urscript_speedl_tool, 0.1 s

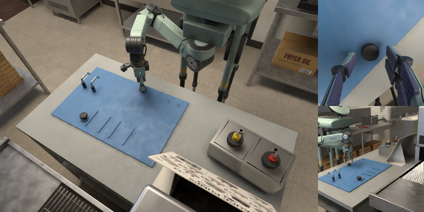R -130 810 734, 0 100 0, -17 0 99, 54. Base. Camera 1774, -4 81 59, 100 5 0

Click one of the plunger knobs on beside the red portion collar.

speedl(in_tool([0.000, -0.007, 0.091, 0.03, 0.03, 0.00]), a=5)
rq_move(140)
set_base([0.000, 0.000, 0.00])
